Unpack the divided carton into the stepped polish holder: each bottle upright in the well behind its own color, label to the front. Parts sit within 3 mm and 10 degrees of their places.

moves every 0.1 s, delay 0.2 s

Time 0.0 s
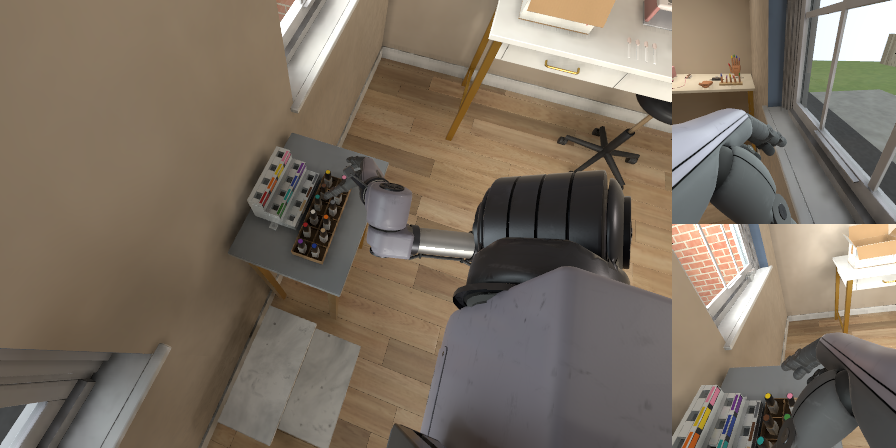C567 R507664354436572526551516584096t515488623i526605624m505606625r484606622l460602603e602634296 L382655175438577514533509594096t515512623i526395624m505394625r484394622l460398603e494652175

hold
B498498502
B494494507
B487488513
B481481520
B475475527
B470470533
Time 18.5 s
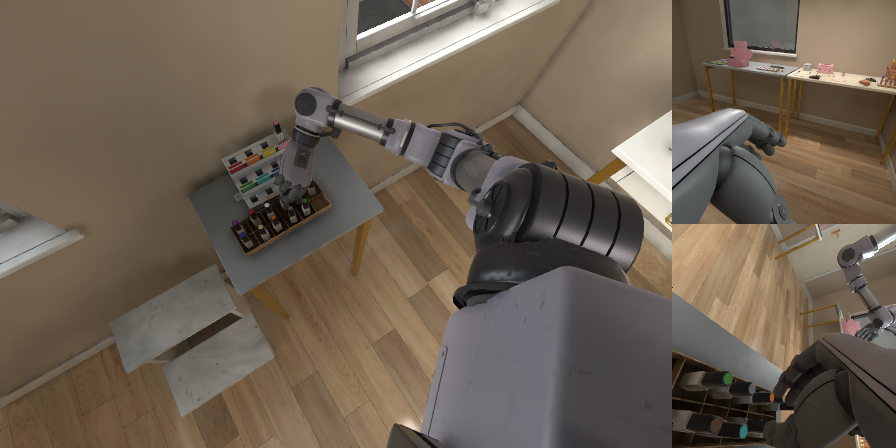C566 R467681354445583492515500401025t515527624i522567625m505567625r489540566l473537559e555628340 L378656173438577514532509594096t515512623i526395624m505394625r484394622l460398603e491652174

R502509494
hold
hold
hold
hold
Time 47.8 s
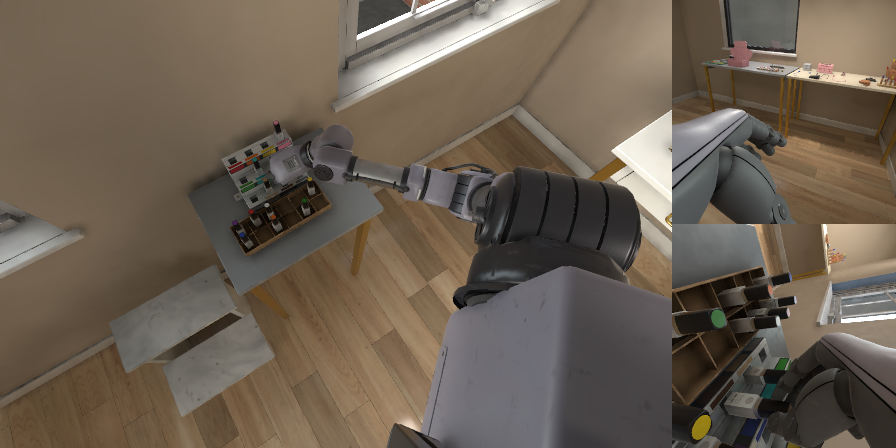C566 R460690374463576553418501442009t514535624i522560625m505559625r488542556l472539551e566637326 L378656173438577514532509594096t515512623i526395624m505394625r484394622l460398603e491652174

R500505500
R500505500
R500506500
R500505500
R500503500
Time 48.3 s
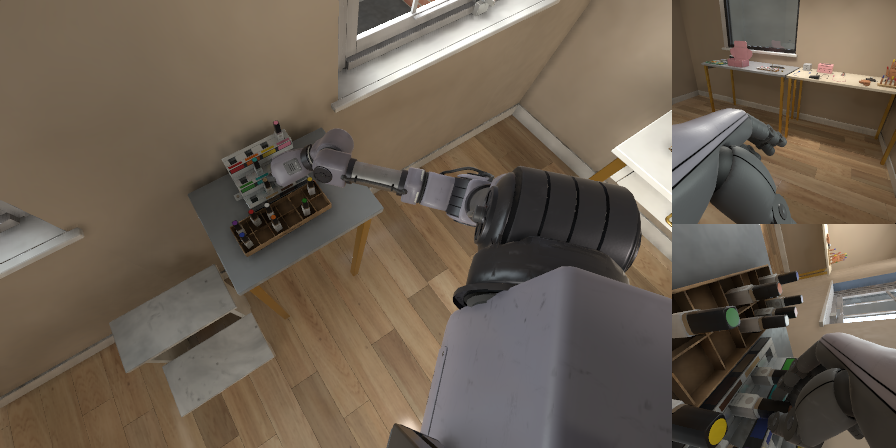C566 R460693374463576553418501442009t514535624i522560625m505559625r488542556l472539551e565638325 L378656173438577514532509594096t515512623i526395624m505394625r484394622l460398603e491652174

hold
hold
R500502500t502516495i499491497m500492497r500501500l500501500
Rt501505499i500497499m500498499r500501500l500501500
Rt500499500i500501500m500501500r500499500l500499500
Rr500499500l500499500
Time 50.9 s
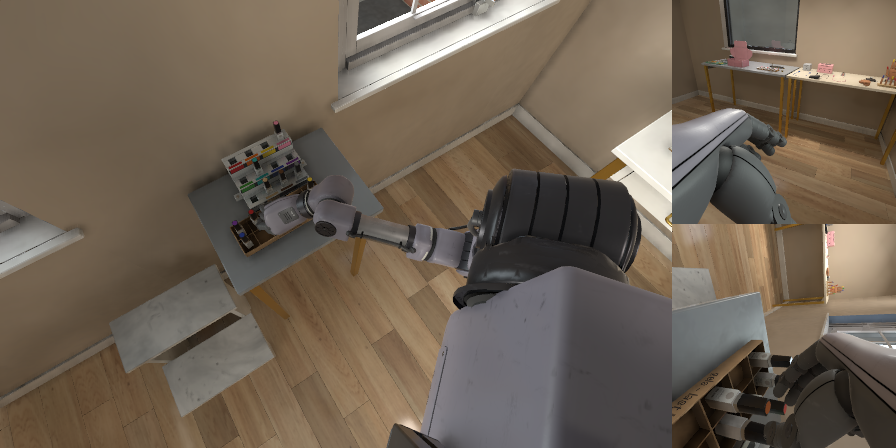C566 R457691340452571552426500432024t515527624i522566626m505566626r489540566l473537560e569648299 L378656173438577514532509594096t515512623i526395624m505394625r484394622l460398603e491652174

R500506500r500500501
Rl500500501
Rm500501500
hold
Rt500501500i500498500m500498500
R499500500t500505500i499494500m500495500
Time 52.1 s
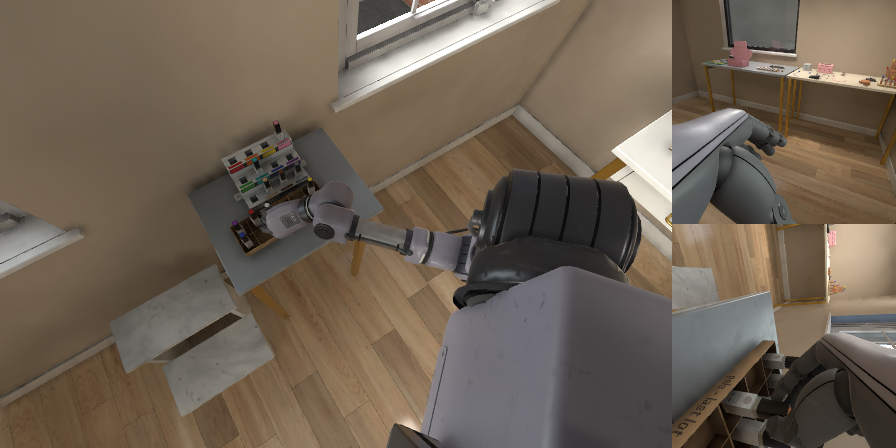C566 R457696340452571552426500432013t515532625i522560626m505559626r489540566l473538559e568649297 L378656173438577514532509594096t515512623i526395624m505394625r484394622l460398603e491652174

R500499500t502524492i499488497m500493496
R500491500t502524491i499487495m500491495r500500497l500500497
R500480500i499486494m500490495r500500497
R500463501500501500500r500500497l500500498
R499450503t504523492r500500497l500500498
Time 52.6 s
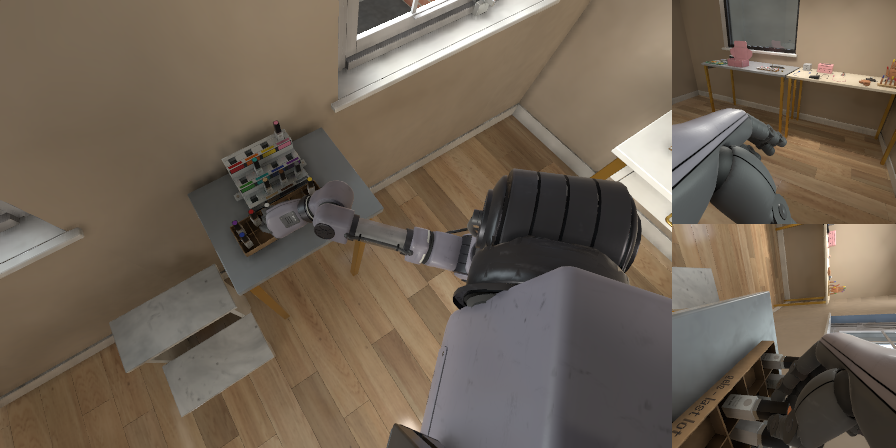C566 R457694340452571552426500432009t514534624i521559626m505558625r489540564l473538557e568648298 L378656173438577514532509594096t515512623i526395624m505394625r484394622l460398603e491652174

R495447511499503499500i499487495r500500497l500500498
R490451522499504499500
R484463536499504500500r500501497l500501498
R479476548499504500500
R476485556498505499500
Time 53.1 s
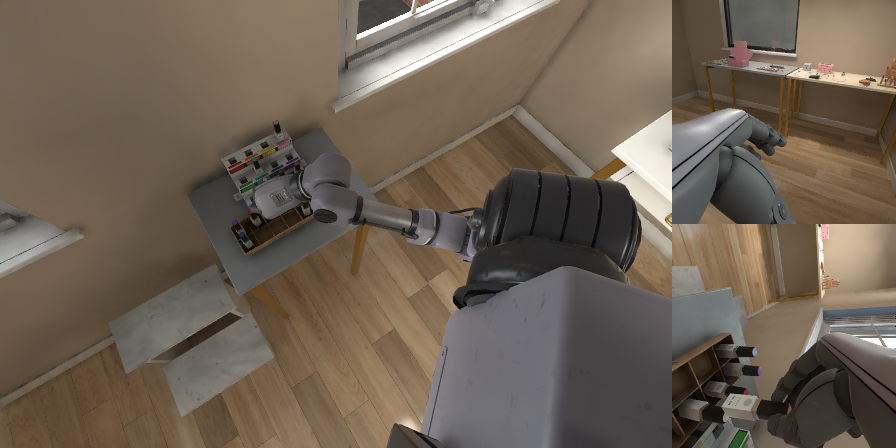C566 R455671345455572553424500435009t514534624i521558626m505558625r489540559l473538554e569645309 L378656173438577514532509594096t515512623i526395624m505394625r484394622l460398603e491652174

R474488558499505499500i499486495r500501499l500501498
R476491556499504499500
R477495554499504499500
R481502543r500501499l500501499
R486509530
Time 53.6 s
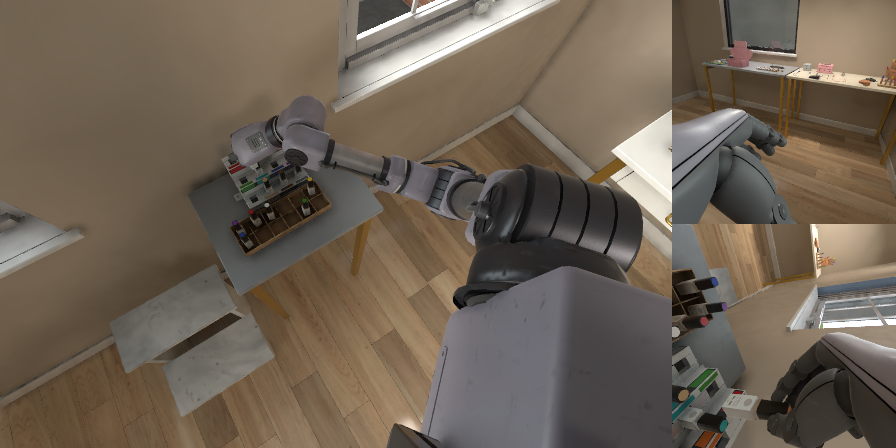C566 R443662373460574554419499441009t514534624i521558626m505558625r488542557l472540552e553637330 L379656173438577514532509594096t515512623i526395624m505394625r484394622l460398603e491652174

R494515515
R499516504501501500500
R500511499
R500505499
hold
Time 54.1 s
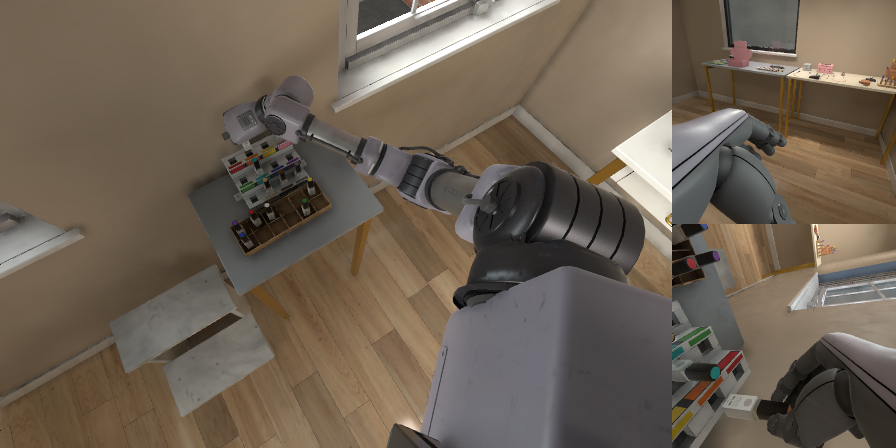C566 R437666388462574555417500444009t514534624i521558626m505558625r488543556l472540551e542635333 L379656173438577514532509594096t515512623i526395624m505394625r484394622l460398603e491652174

hold
hold
R499502500498501500500
R498503500497502500500
R499504499497502500500
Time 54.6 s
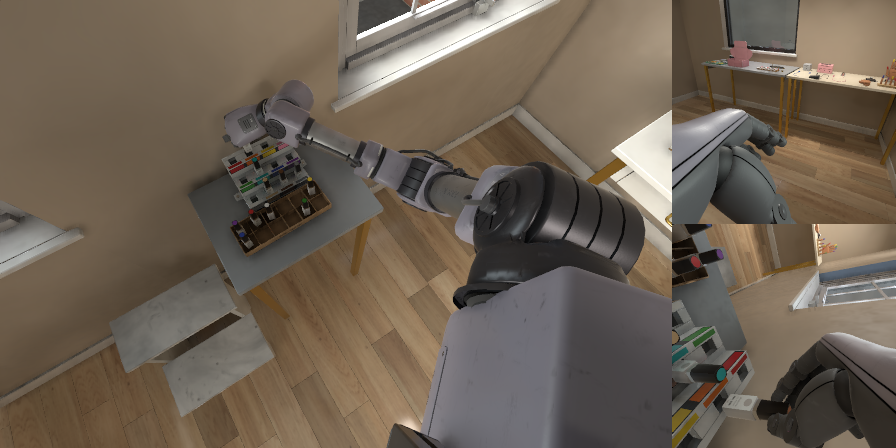C566 R437668387462574555417500444009t514534624i521558626m505558625r488543556l472540551e542636332 L378656173438577514532509594096t515512623i526395624m505394625r484394622l460398603e491652174

R500506499
R501507500i499485494m500491496
R500506500
R500505500
R500505500
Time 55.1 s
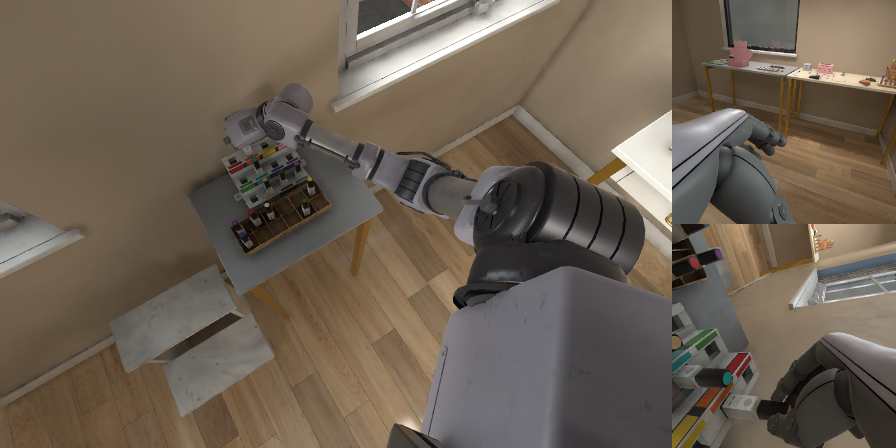C566 R437670387463576554416498446009t514534624i521558626m505558625r488543556l472540551e541636332 L378656173438577514532509594096t515512623i526395624m505394625r484394622l460398603e491652174

R500506500
R500506500
R500505500
hold
R500501500
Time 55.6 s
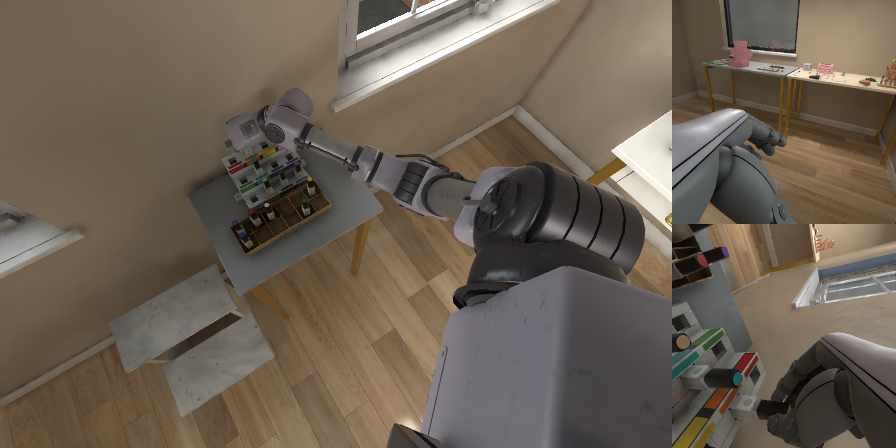C566 R437674387463576554416498446009t514534624i521558626m505558625r488543556l472540551e540637331 L378656173438577514532509594096t515512623i526395624m505394625r484394622l460398603e491652174

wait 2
Rt503515495i499490497m500494498
R500502500t501504499i500498499m500499499
Rt500499500i500501500m500501500
hold
Rt500499500i500501500m500501500
R500500500i500501500m500501500
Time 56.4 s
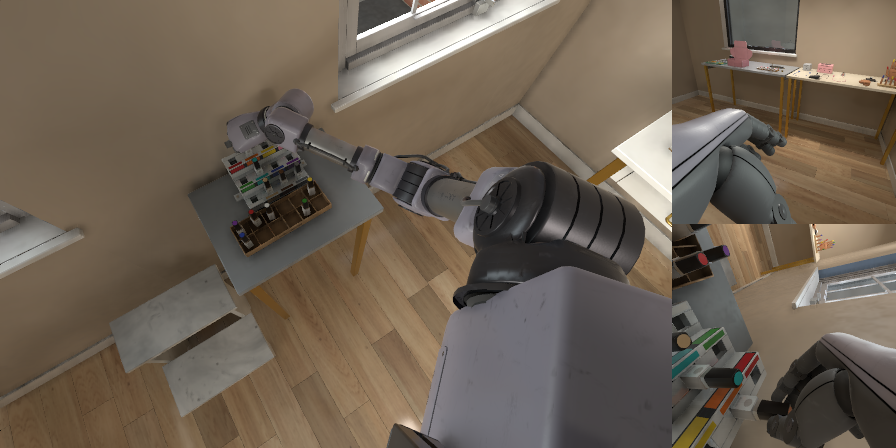C566 R437674387463576554416498446012t514532625i522559626m505559625r488543556l472540551e540637330 L378656173438577514532509594096t515512623i526395624m505394625r484394622l460398603e491652174

R500491500t500497500i500504500m500504500
R500481500500499500500t501493500i501508500m500507500r500499504l500499503
R501470499501495500500t501495500i501506500r500498506l501498505
R503465496500490501500t501498500r500497507l501497505
R507473488500482501500r500499505l500498505
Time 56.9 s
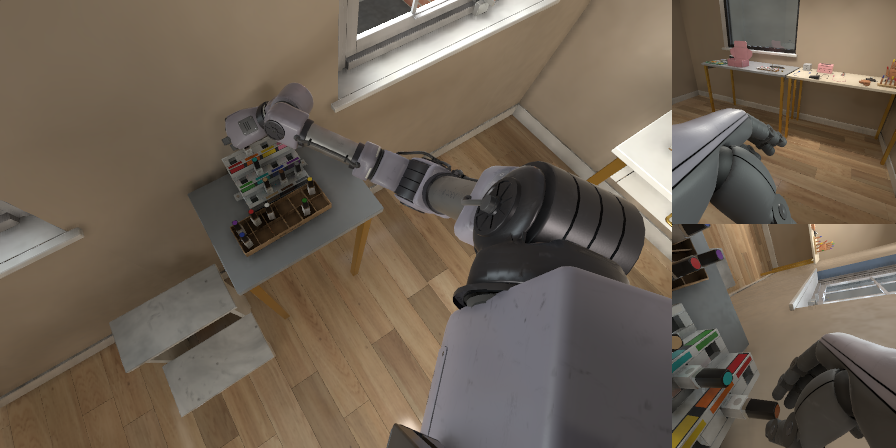C566 R437669387463576553417498445023t514527625i522565626m505565625r488542558l472540552e541636332 L378656173438577514532509594096t515512623i526395624m505394625r484394622l460398603e491652174

R511491480500476501500r500500504l500499504
R513507476500471502500r500500503
R514518476500468502500
R513522476500468502500
R512522476500468501500
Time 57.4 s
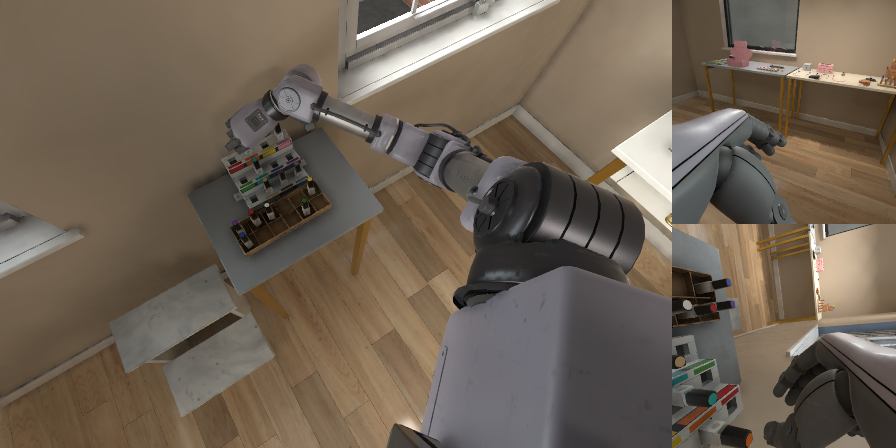C566 R441662378443574535445497417025t515527625i522567626m505567625r489540565l473537559e549628341 L379656173438577514532509594096t515512623i526395624m505394625r484394622l460398603e491652174

R511523475500467501500
R511523476501467501500
R510524476501468500500
R510524476501469499500
R510525474501473499500
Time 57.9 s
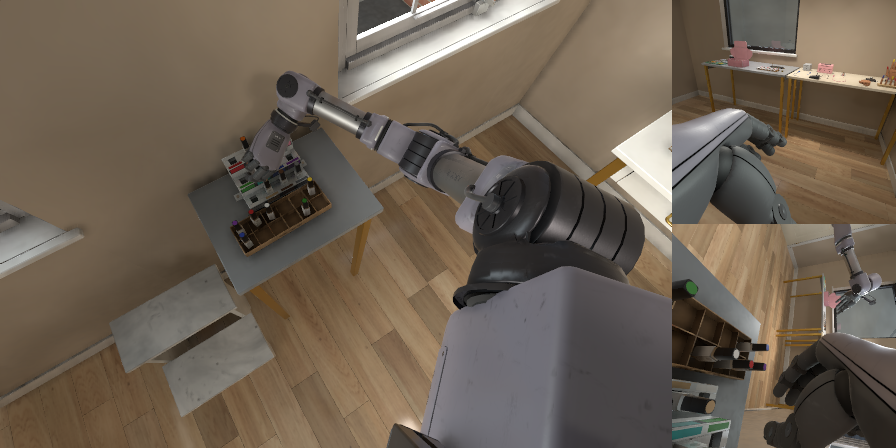C566 R447674364431572499500499400025t515527625i522567626m505567625r489540566l473537559e542628341 L378656173438577514532509594096t515512623i526395624m505394625r484394622l460398603e491652174

R510526475501480499500
R508523480500489499500
R504516488
R502508495
R501503499500500500500
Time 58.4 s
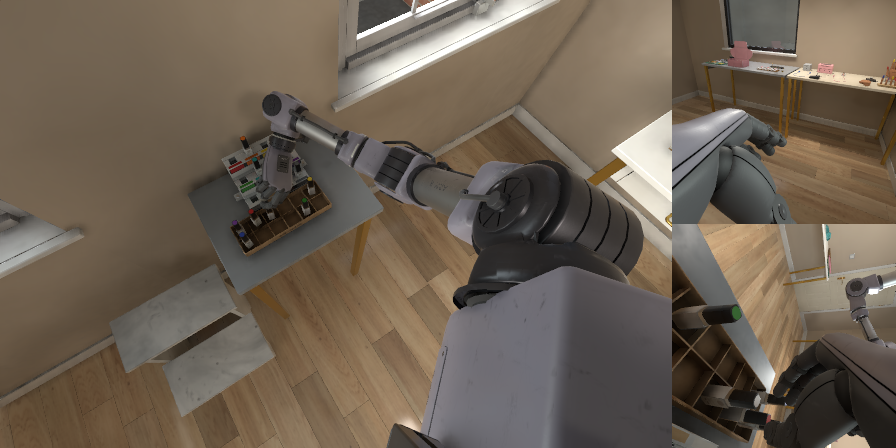C566 R452686351436573476535500406025t515527625i522567626m505567625r489540566l473537559e531632335 L378656173438577514532509594096t515512623i526395624m505394625r484394622l460398603e491652174

hold
hold
R500510500t500502500i500498500m500498500
R500520500t500504499i500496499
R500519499t501509498i500494499m500496499r500500498l500501499
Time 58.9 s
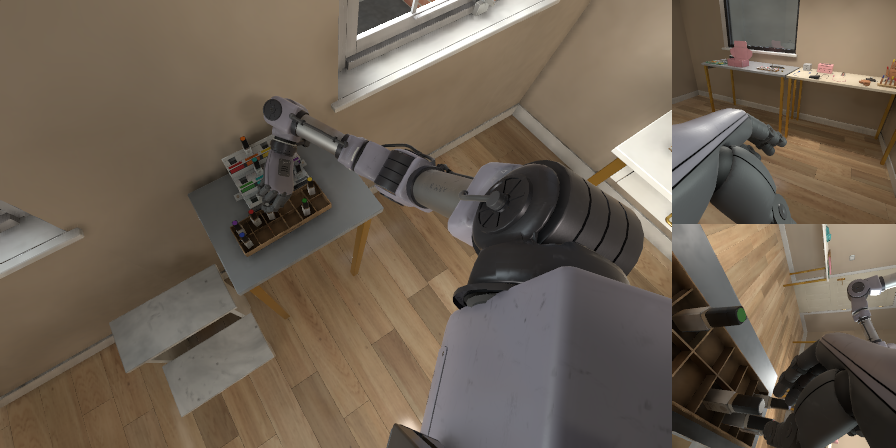C566 R452688351436573476535500406025t515527625i522567626m505567625r489540566l473537559e531633334 L378656173438577514532509594096t515512623i526395624m505394625r484394622l460398603e491652174

R500513499t500501500i500499500m500499500r500500501l500500501
Rr500500501l500500501
hold
R500500501
Rt500499500i500501500
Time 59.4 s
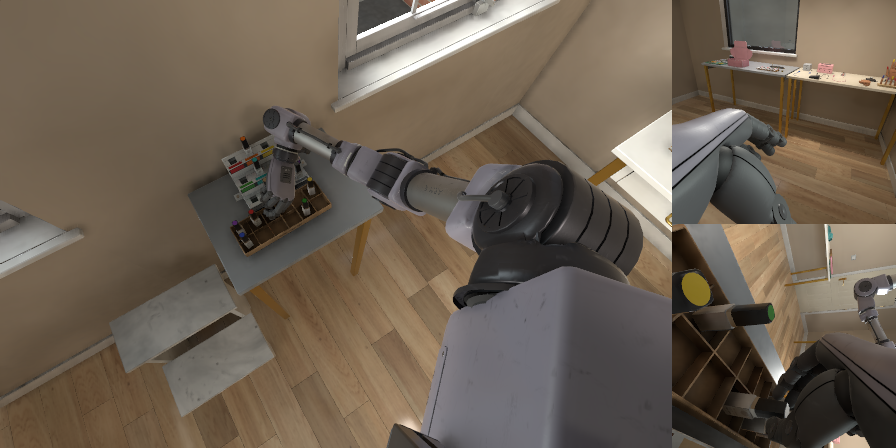C566 R452695350436573476535500406019t515530624i522564626m505564625r489540566l473537560e527633332 L378656173438577514532509594096t515512623i526395624m505394625r484394622l460398603e491652174

hold
Rt500502500i500497500m500498500
R500501500t500505500i499494500m500495500
Ri499494500
Rt500505500i499493499m500495500
Rt500499500i500498499m500495500
Rm500497500
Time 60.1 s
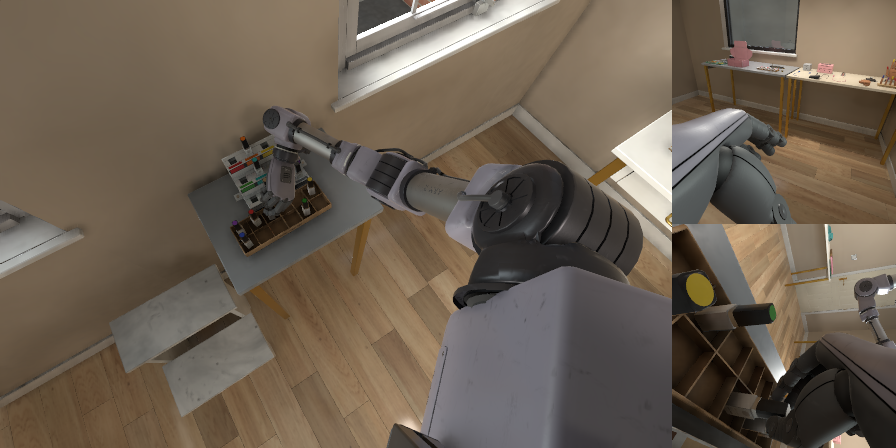C566 R452695351436573476535500406013t515532625i522561626m505561625r489540566l473537560e527633332 L378656173438577514532509594096t515512623i526395624m505394625r484394622l460398603e491652174

Rt501510497i500495498m500497498r500500499l500500499
Rt502521493i499491497m500495496r500500497l500500497
R500499500t503526490i499487496m500492495
R500491500t503524491r500500497
R500482500500502500500t503522492i499486495m500490496r500500497l500500498
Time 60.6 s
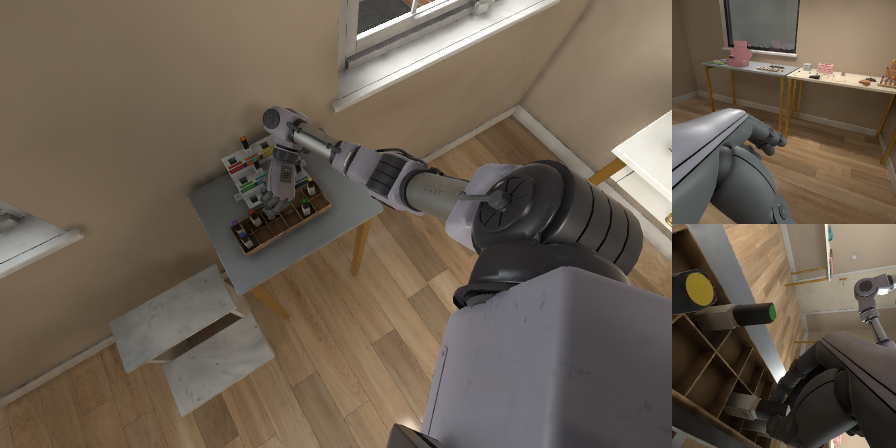C566 R452695351436573476535500406010t515533624i521559625m505558625r489540565l473538559e527633332 L378656173438577514532509594096t515512623i526395624m505394625r484394622l460398603e491652174

R499478501501510500500r500500497l500500498
R498480501500519500500r500500497l500500498
R497485500499527501500r500500497l500500498
R495490500499533501500
R495494500499535501500r500501497l500501498
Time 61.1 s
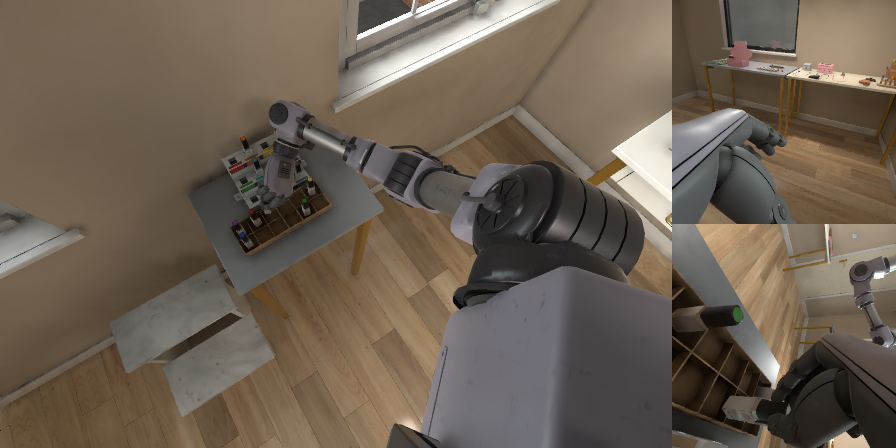C566 R452687351434574486522501402009t515534624i521559626m505558625r489540560l473538555e538634334 L378656173438577514532509594096t515512623i526395624m505394625r484394622l460398603e491652174

R495496499499535501500
R495496500500535502500
R494497499500535502500r500501499l500501498
R493497500499535501500
R492497501499535501500
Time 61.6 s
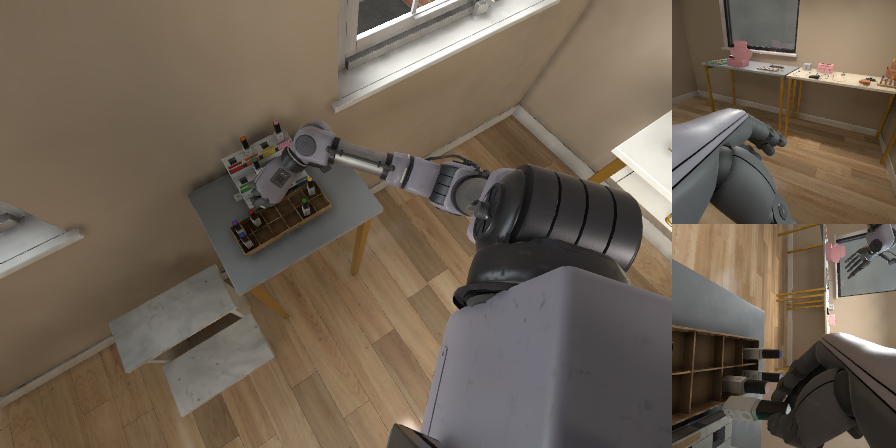C566 R449684353437573526461500408009t515534624i521559626m505558625r488541557l473538553e559637329 L378656173438577514532509594096t515512623i526395624m505394625r484394622l460398603e490652174

R492497501500536501500r500501499l500501499
R493498501500536501500
R492498502500535501500
R491498503501535500500
R491498502500535500500
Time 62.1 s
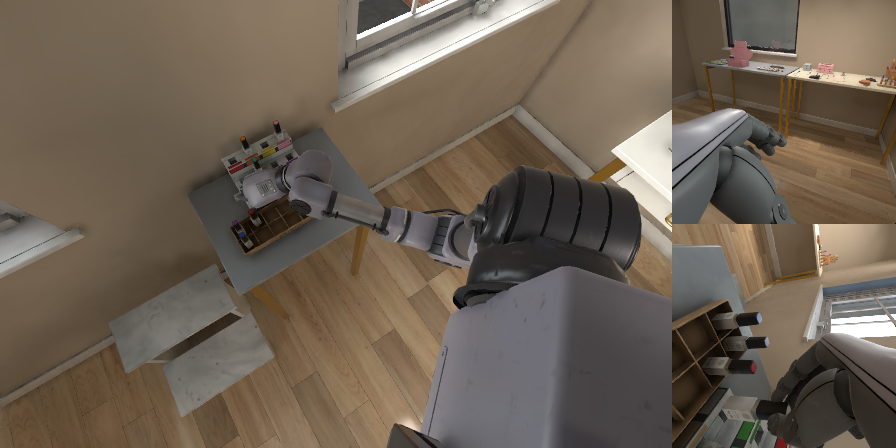C566 R447682355464574557414497449009t515534624i521559626m505558625r488542556l472540551e555649304 L379656173438577514532509594096t515512623i526395624m505394625r484394622l460398603e491652174

R491498501500534500500
R491499503500535499500
R491499503500535499500
R490498504499535499500
R490498505499535499500
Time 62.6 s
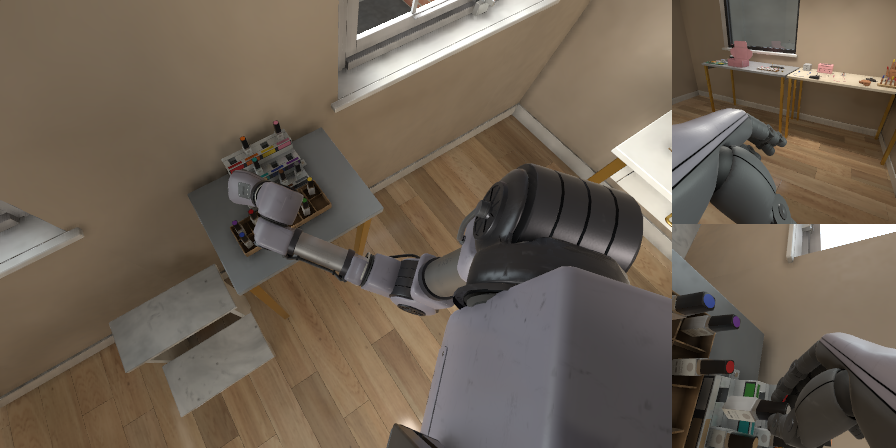C566 R444681357505575566401497510009t515534624i521559626m505558625r488543555l472540551e535653285 L379656173438577514532509594096t515512623i526395624m505394625r484394622l460398603e491652174

R489498507499534500500
R488500507499534500500
R487504509499530499500
R487508510499524499500
R493513507500514499500
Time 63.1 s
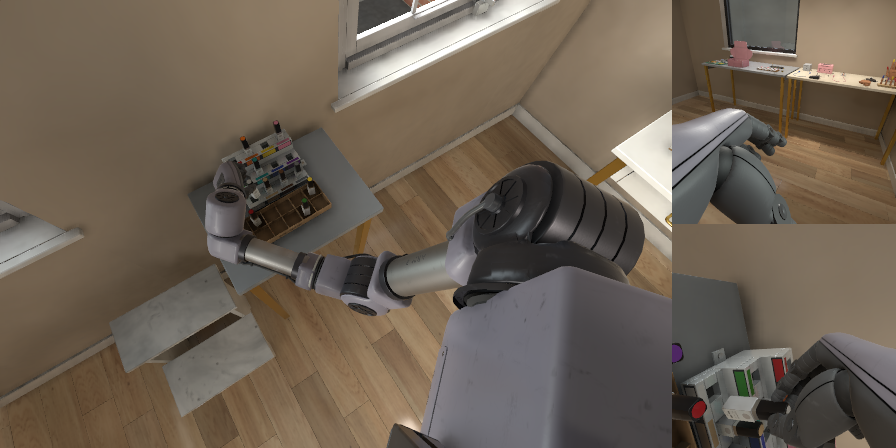C566 R440681359542577548426498568009t515534624i521559626m505558625r488543555l472540551e511646286 L379656173438577514532509594096t515512623i526395624m505394625r484394622l460398603e491652174

R498515502500505500500
R501512499
hold
R499500500
Rt503521492i499485494
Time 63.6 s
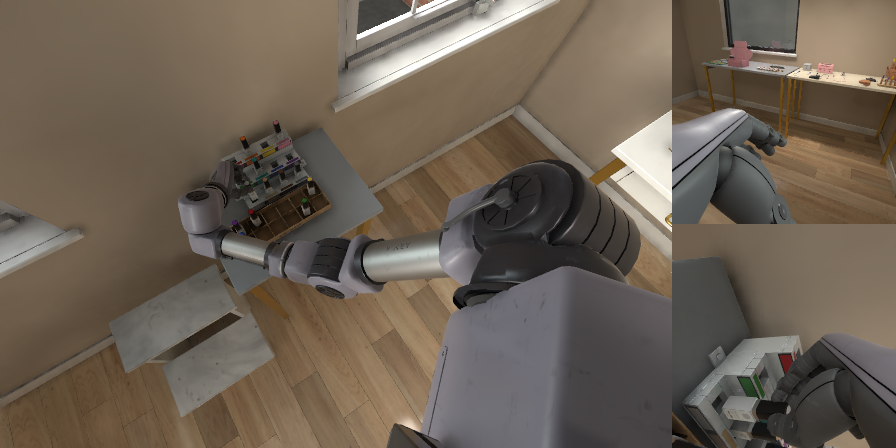C566 R438687361553577536444499583009t515534624i521559626m505558625r488543555l472540551e499639291 L379656173438577514532509594096t515512623i526395624m505394625r484394622l460398603e491652174

hold
R500502500500499501500
R499504500500499502500
R500505500500499502500
R500505500
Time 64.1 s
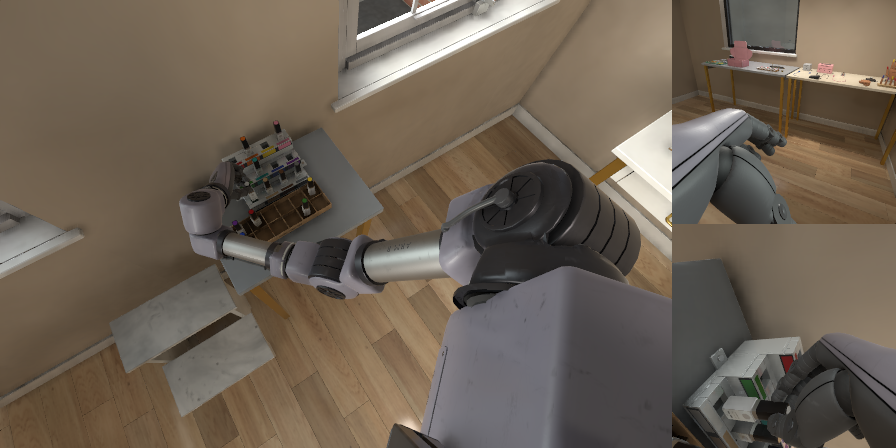C566 R437688361552577537443499582009t515534624i521558626m505558625r488543555l472540551e499639291 L378656173438577514532509594096t515512623i526395624m505394625r484394622l460398603e491652174

R500506500
R500506500
R500505500
R500505500
R500506500
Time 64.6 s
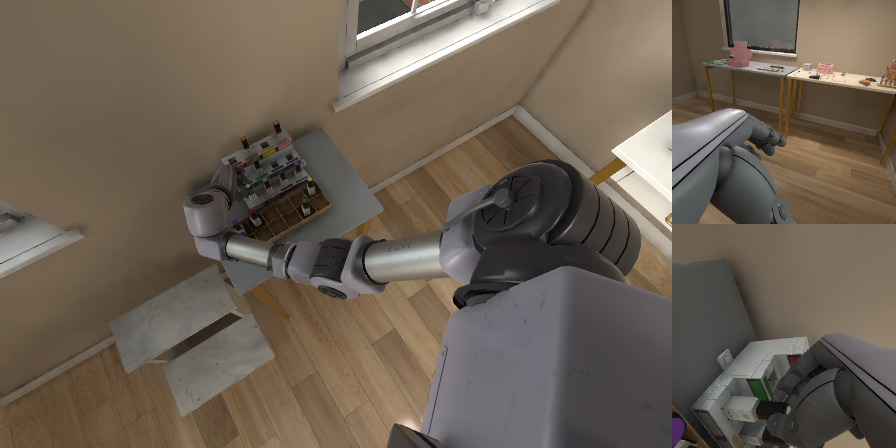C566 R437691361551578537443498582009t515534624i521558626m505558625r488543555l472540551e500640291 L378656173438577514532509594096t515512623i526395624m505394625r484394622l460398603e491652174

R500506501
R499505501
hold
hold
R501501499
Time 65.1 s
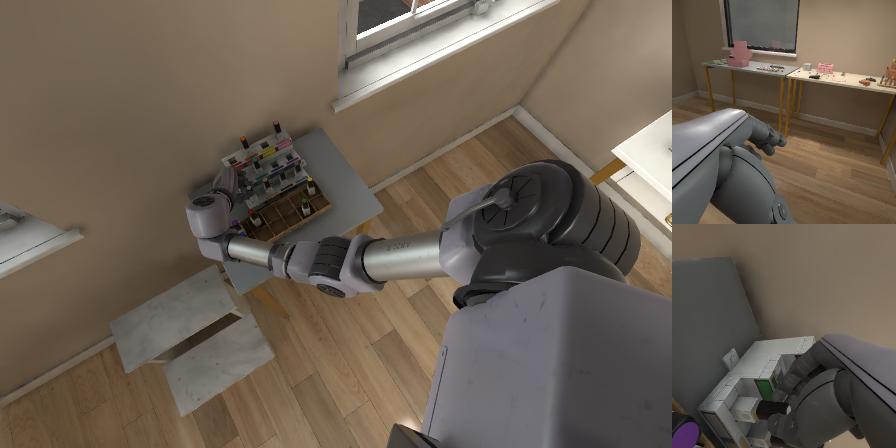C566 R437693362551578537443498582009t514534624i521558625m505558625r488543555l472540551e499639292 L378656173438577514532509594096t515512623i526395624m505394625r484394622l460398603e491652174

hold
Rt503514495i499490496m500494497
Rt501503499i500498499m500499499
R500502500t500499500i500501500m500501500
hold
Ri500501500m500501500
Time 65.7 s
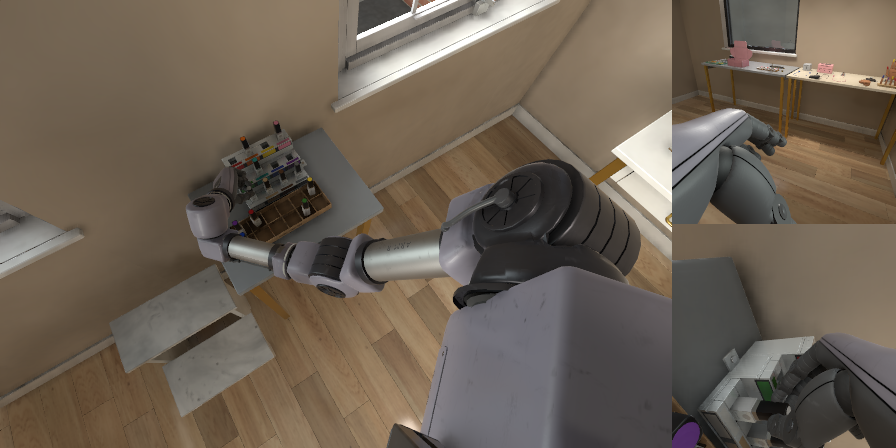C566 R437693361550578537443498582010t514533624i521558625m505558625r488543555l472540551e500639292 L378656173438577514532509594096t515512623i526395624m505394625r484394622l460398603e491652174

Rt500500499i500501500m500501500
R500497500t500497500i500504500m500504500
R500487500t501493500i501509500m500507500r500499504l500499503
R501475500500501500500i501506500r500497506l500499504
R505464499500502499500t501497500r500497507l500499504
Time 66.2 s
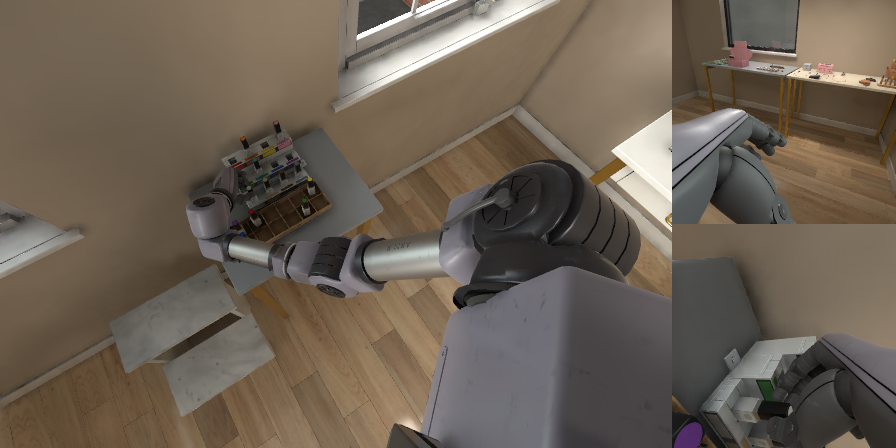C566 R437693361551578537443498582015t514531624i522561626m505561625r488543555l472540551e500639292 L378656173438577514532509594096t515512623i526395624m505394625r484394622l460398603e491652174

R514461497500504498500r500499506l500499505
R530475494500506497500t500501500r500500505l500499504
R545494491501508497500l500499504
R555510488501510496500
R557517488501510496500
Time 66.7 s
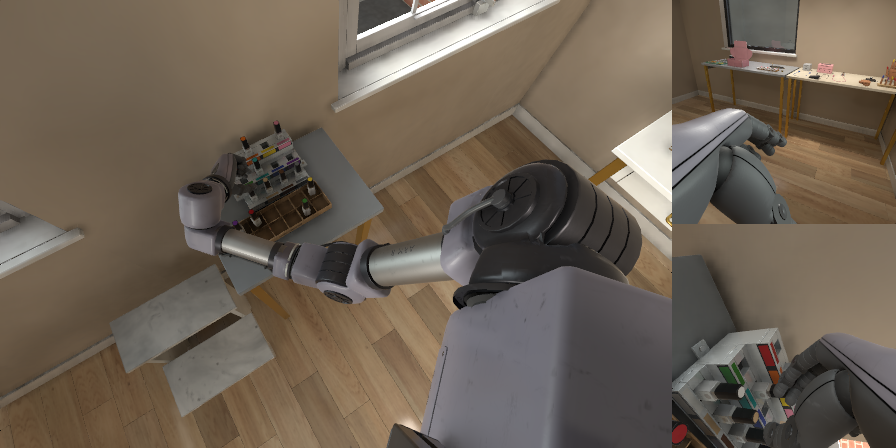C566 R443678360554577535447499585026t515526624i522567626m505567625r489540564l473538557e504642289 L378656173438577514532509594096t515512623i526395624m505394625r484394622l460398603e491652174

R552519490501508496500
R543518491501505497500
R529515494
R516512497
R507506499
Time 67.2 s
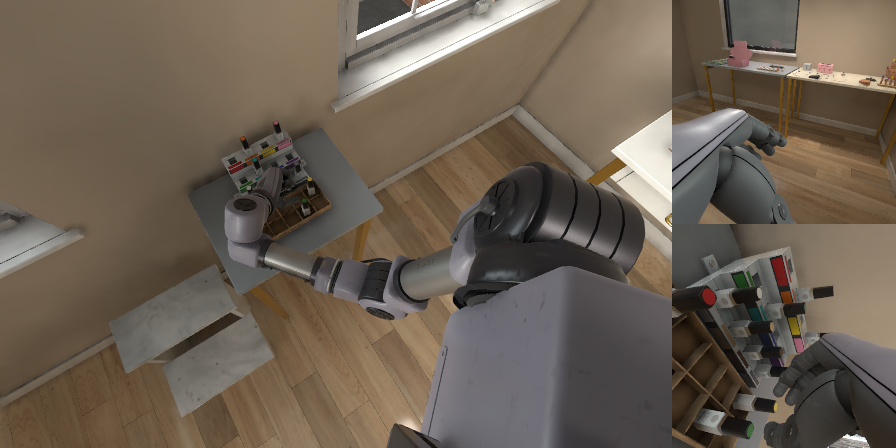C566 R471685354562573528459500591026t515526624i522567626m505567625r489540566l473538559e524651283 L379656173438577514532509594096t515512623i526395624m505394625r484394622l460398603e490652174

R502502500500501500500
hold
hold
R500510499t500502500i500498500m500498500
R500520499t500503500m500499500
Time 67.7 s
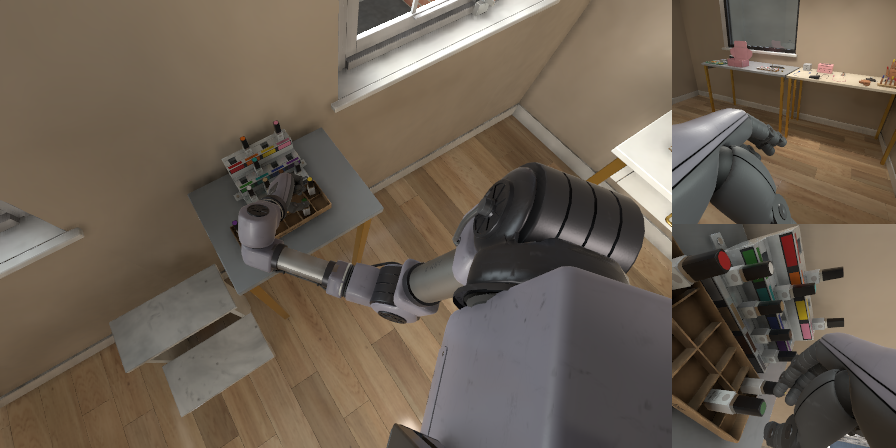C566 R475688353562573527461500592026t515526624i522567626m505567625r489540566l473538559e527651282 L378656173438577514532509594096t515512623i526395624m505394625r484394622l460398603e491652174

R500519499t501510498i500494499m500495499r500500498l500500499
R499512500t500501500i500499500m500499500r500500501l500500501
Rr500500501
R500502500l500500501
hold
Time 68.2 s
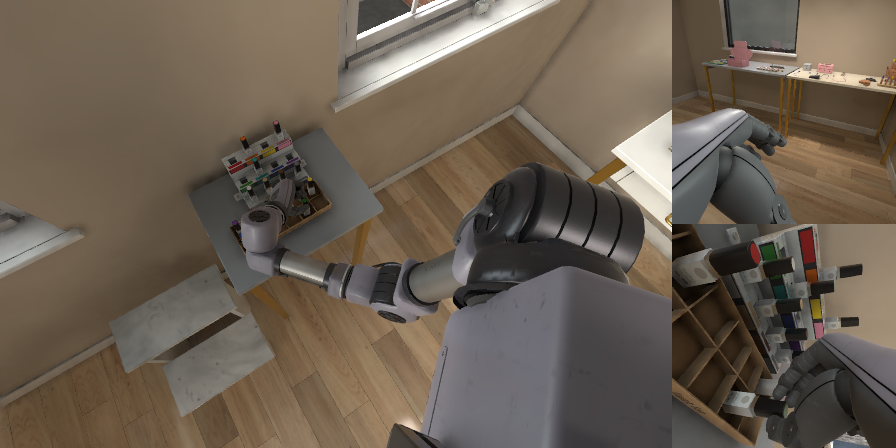C566 R475695353563573527461500592015t516533623i522563625m505564625r489540565l473538559e527651282 L378656173438577514532509594096t515512623i526395624m505394625r484394622l460398603e491652174

hold
Rt500501500i500498500m500499500
Rt500505500i499494500m500495500
R500501500
Ri499494500m500495500
Rt500499500i500499499m500495500
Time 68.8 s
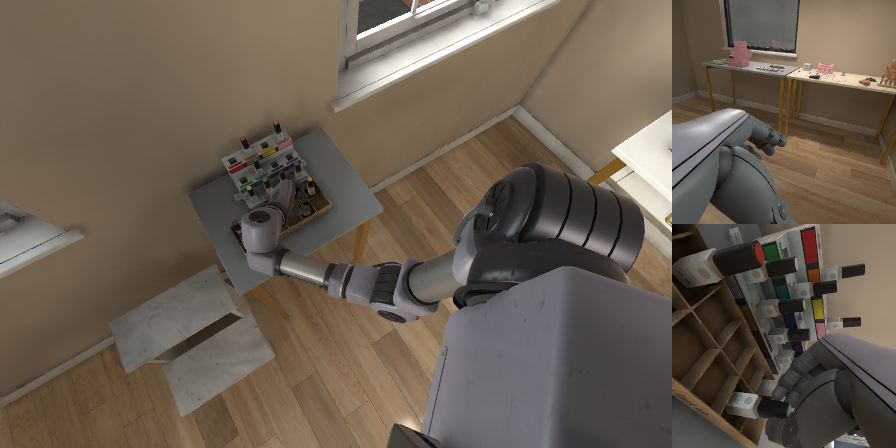C566 R475696353563573527461500592015t515531624i522561626m505562625r489540566l473538560e527651282 L378656173438577514532509594096t515512623i526395624m505394625r484394622l460398603e491652174

Rm500495500
R500500500500500499500t501506499i500496499m500499499r500500499l500500499
R500499500t502516495i499491498m500497497r500500497l500500497
R500491500t503524492i499488497m500493496
R500481500500499500500t502523491i499487495m500491495r500500497
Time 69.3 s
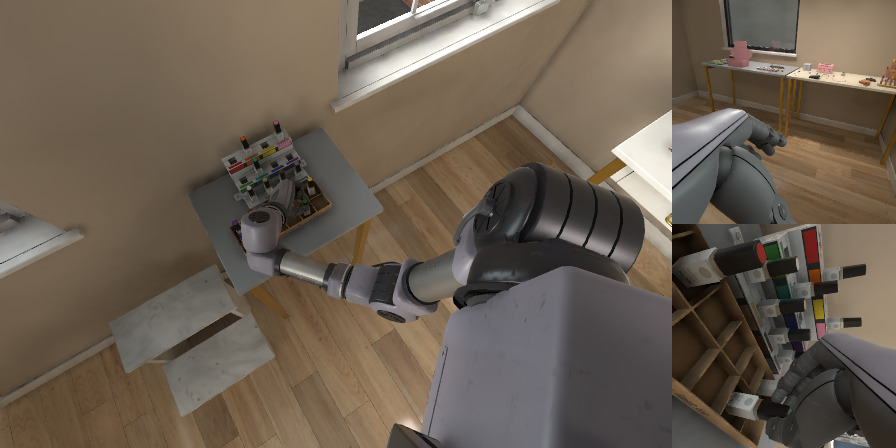C566 R475696353563573527461500592012t515532624i521559625m505558625r489540566l473538559e527651282 L378656173438577514532509594096t515512623i526395624m505394625r484394622l460398603e491652174

R496469501500492500500i499486495m500490496r500500497l500500498
R491462502500484500500t502521492r500500497l500500498
R486465504499476500500r500500497l500500498
R482475506499470500500t503521492m500490495r500500497l500500498
R478481509499466500500
